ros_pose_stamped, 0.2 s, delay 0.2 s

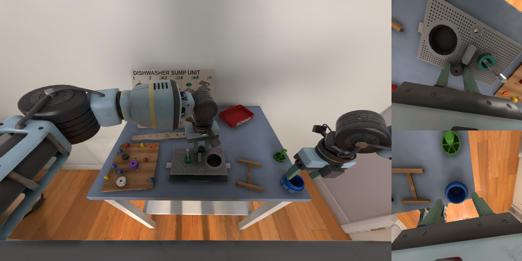R 368 -345 82, 0 0 -100, -1 -100 0, 68. L 490 -22 63, 0 0 -100, -19 98 0, 30. Base. Head 0 46. Camera 177 0 490, 69 0 -72, 0 -100 0
right_pose: {position: {x: 0.3681, y: -0.3452, z: 0.0819}, orientation: {x: -1.000, y: 0.006, z: -0.001, w: 0.000}}
right_gripper: {position: 0.0684}
left_pose: {position: {x: 0.4900, y: -0.0215, z: 0.0632}, orientation: {x: -0.093, y: 0.996, z: -0.002, w: 0.002}}
left_gripper: {position: 0.0303}
base: {forward: 0.0000, left: 0.0000, turn_left: 0.000}
head: {pan: 0.001, tilt: 0.803}

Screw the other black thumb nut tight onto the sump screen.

right_pose: {position: {x: 0.3681, y: -0.3452, z: 0.0820}, orientation: {x: -1.000, y: 0.006, z: -0.001, w: 0.001}}
left_pose: {position: {x: 0.4898, y: -0.0215, z: 0.0814}, orientation: {x: -0.193, y: 0.981, z: -0.002, w: 0.006}}
base: {forward: 0.0000, left: -0.0001, turn_left: 0.000}
head: {pan: 0.000, tilt: 0.802}
